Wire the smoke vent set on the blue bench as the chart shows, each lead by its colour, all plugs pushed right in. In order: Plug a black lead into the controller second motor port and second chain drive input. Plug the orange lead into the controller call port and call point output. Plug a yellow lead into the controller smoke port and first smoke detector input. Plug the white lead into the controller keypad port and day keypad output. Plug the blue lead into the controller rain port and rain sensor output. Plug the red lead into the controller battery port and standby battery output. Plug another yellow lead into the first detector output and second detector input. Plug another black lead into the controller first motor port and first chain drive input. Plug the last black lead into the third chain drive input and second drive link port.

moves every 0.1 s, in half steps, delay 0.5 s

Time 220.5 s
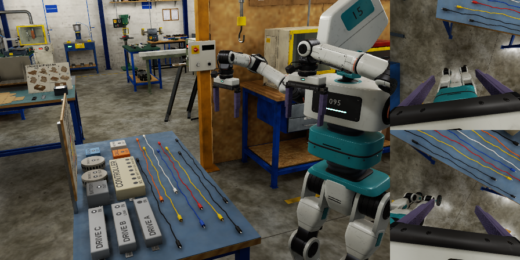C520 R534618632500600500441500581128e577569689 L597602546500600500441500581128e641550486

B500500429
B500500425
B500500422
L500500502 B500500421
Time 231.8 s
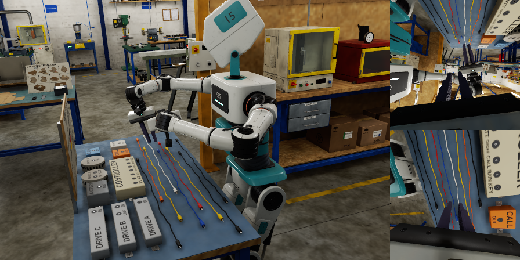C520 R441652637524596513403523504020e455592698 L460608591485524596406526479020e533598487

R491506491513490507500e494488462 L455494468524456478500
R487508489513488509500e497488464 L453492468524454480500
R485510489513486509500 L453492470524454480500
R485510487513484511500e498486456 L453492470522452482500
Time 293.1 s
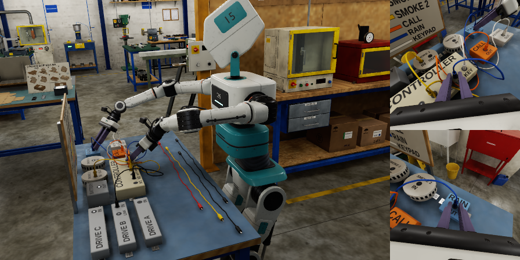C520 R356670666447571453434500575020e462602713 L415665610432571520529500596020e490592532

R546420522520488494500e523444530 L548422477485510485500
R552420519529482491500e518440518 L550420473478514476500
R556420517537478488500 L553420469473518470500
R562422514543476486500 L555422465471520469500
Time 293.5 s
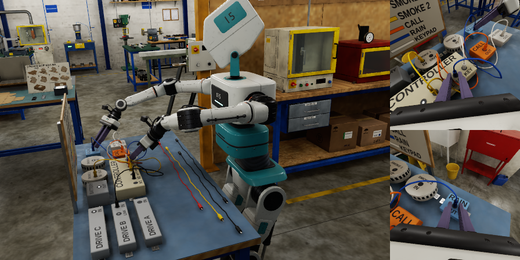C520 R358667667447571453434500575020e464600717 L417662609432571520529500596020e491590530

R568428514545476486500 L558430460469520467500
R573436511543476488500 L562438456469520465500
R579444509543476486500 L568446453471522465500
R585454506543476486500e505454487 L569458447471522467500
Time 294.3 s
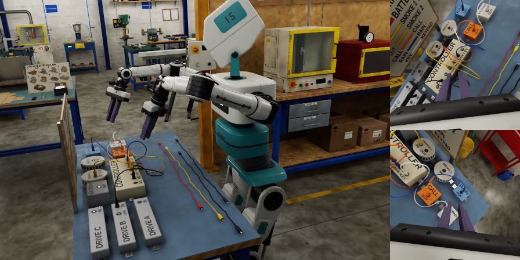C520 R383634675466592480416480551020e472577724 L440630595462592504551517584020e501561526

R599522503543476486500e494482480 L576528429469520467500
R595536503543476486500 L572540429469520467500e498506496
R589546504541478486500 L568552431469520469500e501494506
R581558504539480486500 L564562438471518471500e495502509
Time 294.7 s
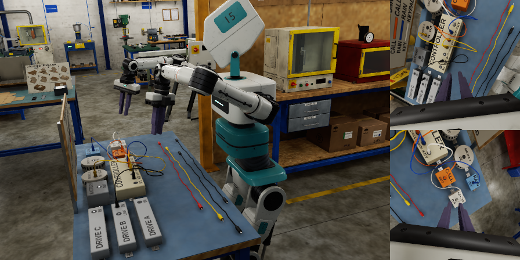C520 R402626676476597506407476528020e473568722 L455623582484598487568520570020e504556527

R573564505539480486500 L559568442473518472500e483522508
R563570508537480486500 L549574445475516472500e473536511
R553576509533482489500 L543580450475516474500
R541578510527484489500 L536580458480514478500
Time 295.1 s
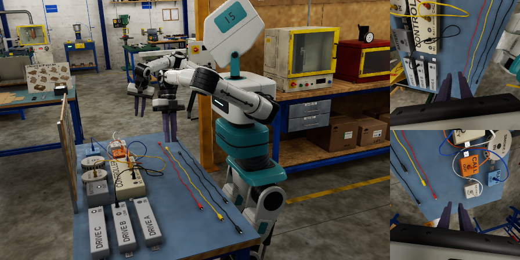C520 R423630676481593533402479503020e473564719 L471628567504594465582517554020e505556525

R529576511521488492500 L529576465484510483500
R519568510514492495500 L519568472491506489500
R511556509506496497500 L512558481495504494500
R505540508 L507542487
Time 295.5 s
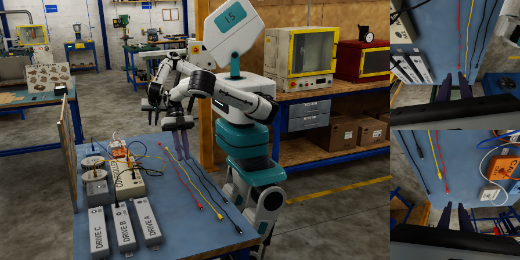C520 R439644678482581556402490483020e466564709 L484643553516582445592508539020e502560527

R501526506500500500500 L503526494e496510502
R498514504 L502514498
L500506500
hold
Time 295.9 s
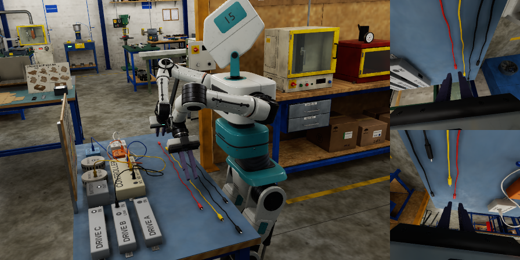C520 R446661680481571568404500473020e458572698 L491660545522572434595500531020e495571529

hold
R497508512500498498500 L505508487
R493518527e506500518 L509518473
R484528546500496500500e510512537 L518528454498500500500
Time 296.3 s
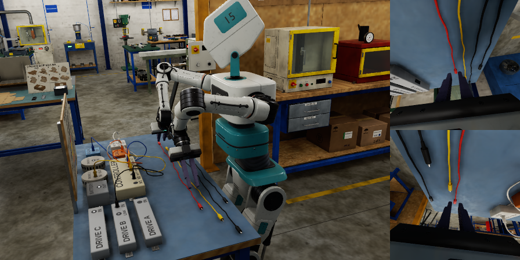C520 R446667681480570568404500472020e457576697 L492667543522571433595499530020e494575530

R479532558500494500500e516532561 L521534442
R483536554e518544563 L519536448
R488536539e514542545 L514534462
R492526523e511534529 L508526477
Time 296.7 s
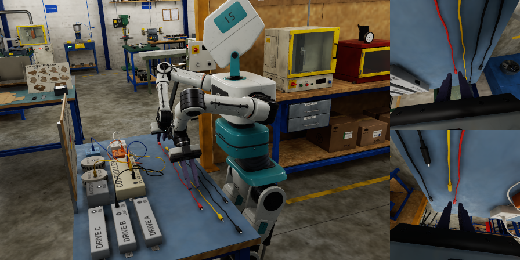C520 R446668682481571568404501472020e457576698 L492668542521571433595500530020e494575529

R497516510 L503518488
R498508504
hold
R498506504500500500500
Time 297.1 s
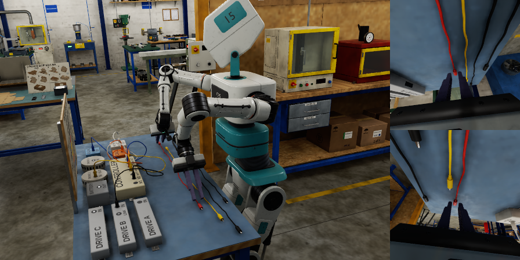C520 R443675694479571567405501469020e460582709 L496675531522570432595500530020e497578522

R498506504500500500480 L500504498500500500480
hold
hold
hold
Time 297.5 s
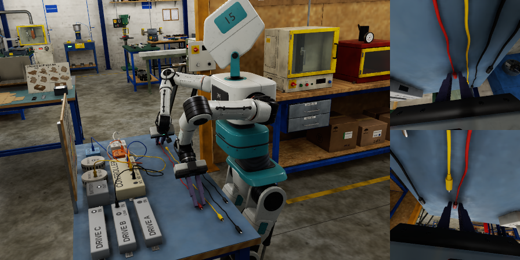C520 R442678696479571567405501469020e462587712 L497678528521571432595500530020e498580520

hold
hold
hold
hold
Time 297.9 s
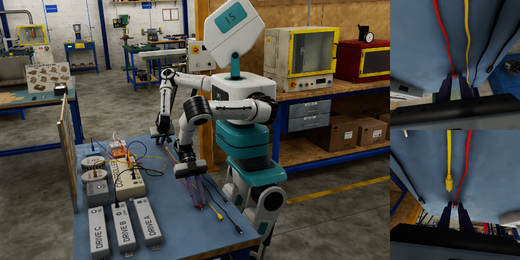C520 R442678696478571567405500469020e462587712 L497678528521571433595500530020e498580520

R500494500 L498492498
R500478498 L496478498
R499452488498502500500 L488452501
R500430478494502501500 L482430504504498502500
R497418468488506501500 L470416505511496507500e538436474
R494412456480512504500 L460412506517494512500e551434467
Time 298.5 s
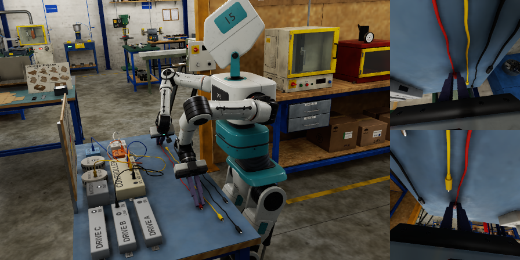C520 R442678697478571567405500469012e462587712 L497678528521571433595500530012e498580520

R493414442470516505500 L451414509524490516500e559444462
R492420434464516505500 L443420509528488519500e560458460
R491428425462518506500 L433426512530490521500
R490434417462518506500 L425432513530490521500
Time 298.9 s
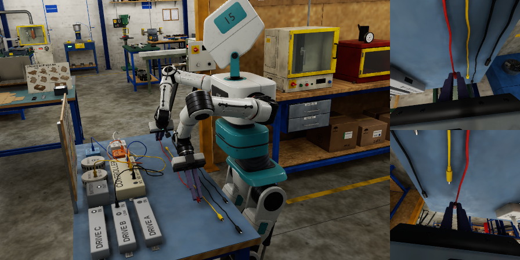C520 R441669694479572566405499470012e464582715 L494669528521572434595500531012e501573518

R487442409462518506500 L419440514530488523500
R485448403462518506500 L415446516530490523500
R484456399461518508500e496480482 L409452519530490523500
R486462395461518508500e494482478 L407460519532490523500e500504498
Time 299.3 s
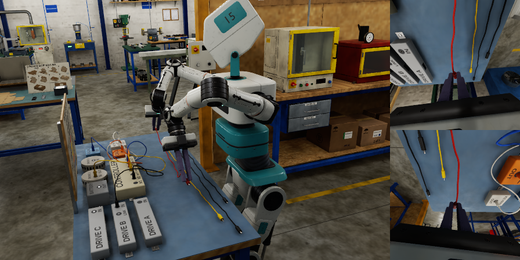C520 R440650682482584551402490481012e468574719 L484650530516585449592505538012e513561509

R486470391460518506500e490490477 L404468521532490523500e494508499
R483478389458518506500e488498477 L402476521531488525500e488516501
R483486387459518508500e488502477 L400484522533488525500e484524500
R483494387459518508500e486506477 L400490522533488525500e482530498
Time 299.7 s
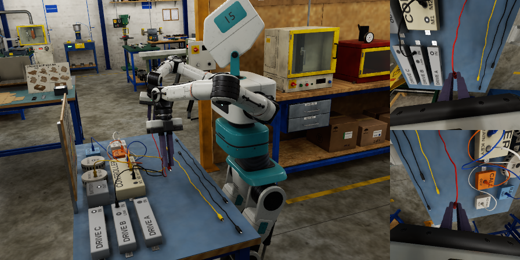C520 R437636662483595527401483499012e468569716 L466636533504596472588510547012e520559504

R483502385456518506500e484512477 L400500522533488525500e480534498
R483512387456520506500 L402510521535488525500e480540498
R482522391455520508500 L402520523535488527500e482548496
R482532393455520510500 L406530521535488527500e483558494
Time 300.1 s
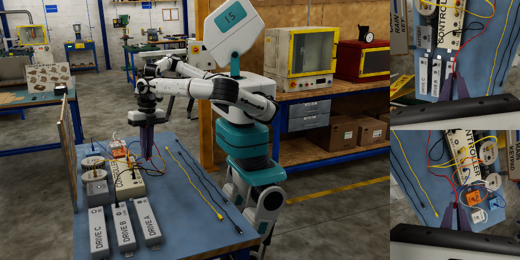C520 R433629638480598501404480519012e466566710 L445628538489599495581512557012e518561505

R485544401455520508500 L414540522537488527500e489568489
R485554411455520508500 L422552520537488527500e491572489
R491564427463516508500 L435562516528488521500
R494570442474510504500 L449568513520492516500
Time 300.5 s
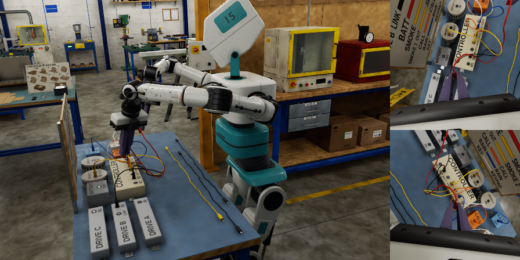C520 R430629613473593474409484538012e462568704 L423627543472594519574509567012e513569505

R496570460486504503500 L465568511511496509500
R498566476 L478566506
R499554488 L488554505
R500542496 L496542502
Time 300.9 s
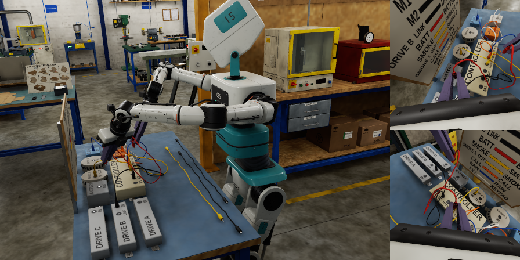C520 R425638591461578451417495556012e457576699 L404635548452579539566503575012e509582504

R500530498 L500528502
R500518500 L500518502
hold
hold
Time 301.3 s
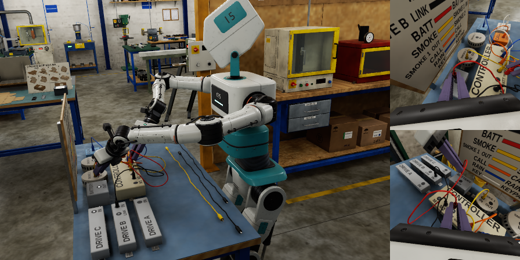C520 R424652581457570444420500560012e454589693 L396650549445571545563500578012e506595506

R500500500
hold
L500502500
R500506500 L500508500
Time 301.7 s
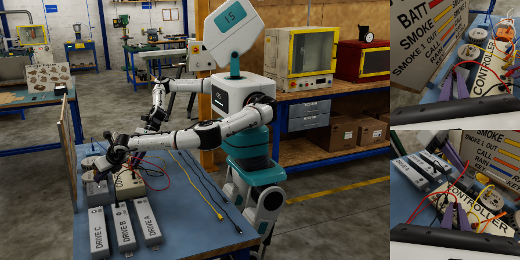C520 R424659581457570444420500560012e453593692 L395656550445571544563500578012e505599507

R498512500 L500512502
R498514500 L500512502e496500502
R500512502 L500512502
R500512502 L500512500
R500512500 L502514500
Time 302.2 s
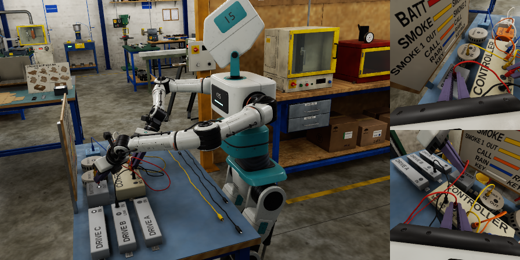C520 R424659581457570444420499560012e453594692 L395657550445571544563500578012e505599508

R500514502 L502516500
R502516502 L502520500
R500516502
hold
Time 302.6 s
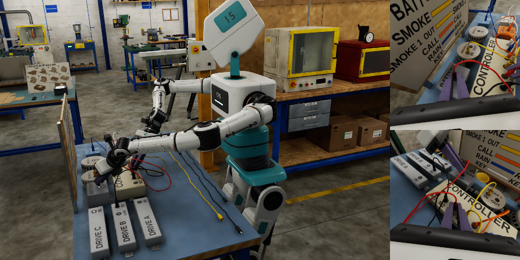C520 R424662581457570443420499560012e453595692 L395660550445571544563500578012e505599508

hold
R502520502 L502524498
R502528502 L504530498
R502534504e499508494 L504536498
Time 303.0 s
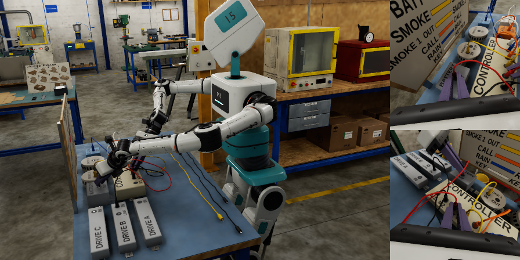C520 R424663581456569443420499560012e453597692 L395660550444570545563501578012e505600508

R502538504e499508492 L504540498
Re499506492 L504536498
R502530502 L502530498
R500518502 L502520500
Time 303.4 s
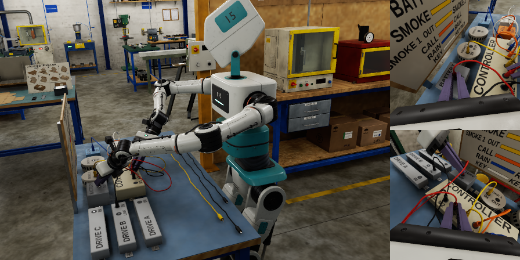C520 R424663581455569443420499560012e453597692 L395661550444570545563501578012e505601508

R500506500 L502508500
R502504500 L502506500
hold
hold
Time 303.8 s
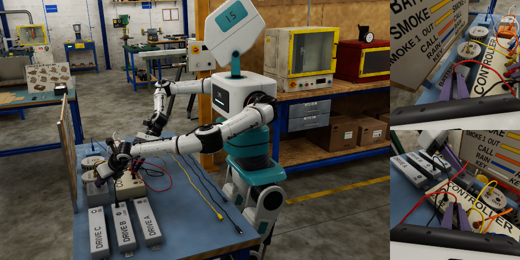C520 R424664581455568442420498560012e454598692 L395662550443569545563501578012e506602508

R502504502500500498510 L502506500500500498510
R502504502500500498508 L502506500500500498508
hold
hold
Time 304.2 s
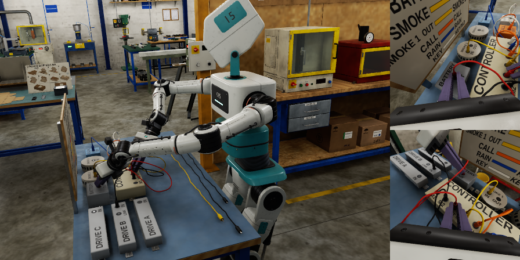C520 R424664581456570443420499560012e453597691 L395662550445570545563500578012e505601508

hold
hold
R502494502 L504494496
R505486508 L509486493
R512470519 L519472486
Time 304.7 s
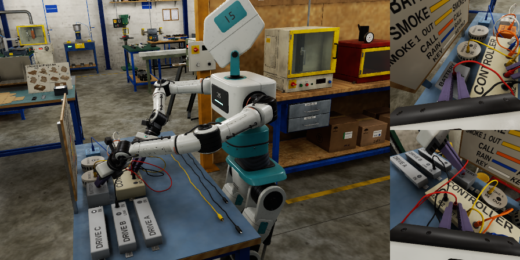C520 R424665581457570443420500560022e453597692 L395662550445570545563500578015e505601508

R521452528502500500500 L530452481498502498500
R526438536510496499500e509440529 L542436478493504495500e529448467
R526428542520490496500e512416519 L550424477485506489500e526430479
R526422544530486495500 L556422479476508482500e515424493
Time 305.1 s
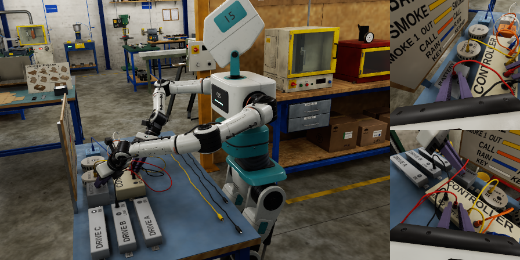C520 R424664581457570443420500560020e453597692 L395662550445571544563500578020e505601508

R528424546538484494500 L562424480470510479500e510422503
R529428549542480494500 L569428481467512475500e509422511
R531432553543480492500 L577432483467512473500
R531440555543480492500 L585438486465512473500
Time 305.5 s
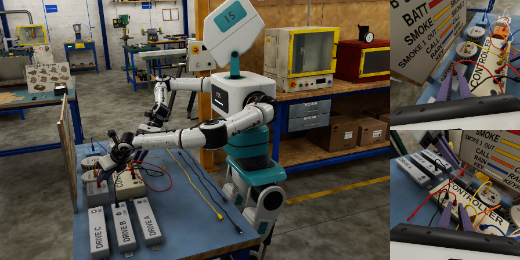C520 R428654587458572445420498559020e455589697 L402652546447573543564501577020e511594502

R532448559543480492500 L593448485465512475500
R534458563543478492500 L599460487465512475500e519446510
R534472565544480494500 L603470486465510473500e519452510
R533484567544480494500 L605482486467510473500e521460508
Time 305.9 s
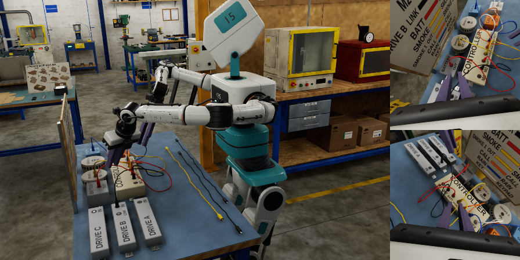C520 R434638597466585460413488547020e459571699 L415635541460587530569507572020e514577501

R531496569542480494500 L609496486467512475500e522468504
R531508567540482494500 L609510488469512475500e520476500
R530520565540484494500 L608520490469510475500e516482500
R526528564538484494500 L603528488472510477500e510488501
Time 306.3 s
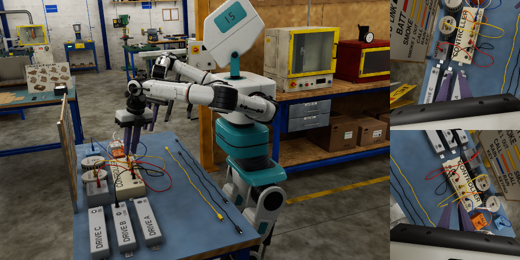C520 R442626610476596485406481528020e462561695 L435623538478597508577512563020e519564503

R524536564536484495500 L599538489472508477500e504494502
R524544560536484495500 L595546489472508479500e496498504
R524552558534484495500 L589554489474510478500e487502507
R521556554534484495500e491508469 L585560486474508478500e477506510
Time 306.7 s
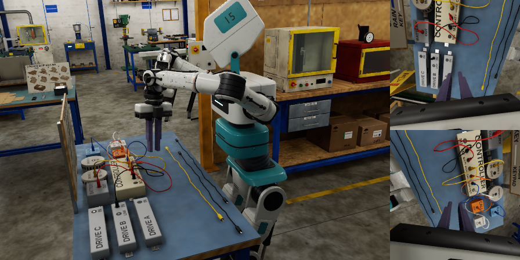C520 R449625625480597511402480508020e463557692 L459622534495599485584512553020e524557503

R517562551532486495500e494500456 L579566486474508478500e465514515
R515566547532486495500e489512451 L571570487476508480500e454522520
R512570545532486495500e481532450 L563574486476508480500e442530528
R510572539526488496500e479544452 L553578487478506484500e440540528
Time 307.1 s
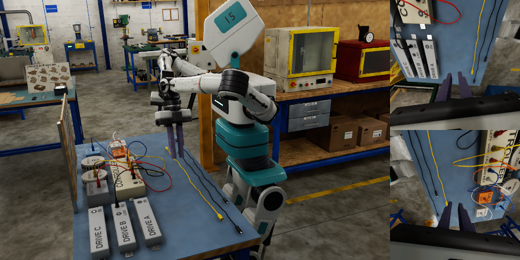C520 R455633639481592536402484490020e462557689 L481630532508593463589510545020e526555503

R505570534520490496500e482546462 L543576486485506487500e448546523
R504562526512494497500 L531568487491504491500
R502550518506496499500 L519556488496502496500
R499536510502498500500 L509542493
